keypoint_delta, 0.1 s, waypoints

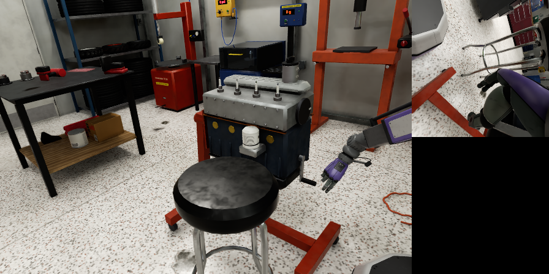R 508 779 1090, -20 89 40, -69 16 -70, 59, tips 14 11 122, 24 85 123, 7 85 123, -9 37 90, -18 32 71. Camera 1300, -4 40 91, 100 9 0

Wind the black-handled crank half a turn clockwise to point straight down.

R519472483497502496503500502t501499500i500500500m500500500r500495492l500501500
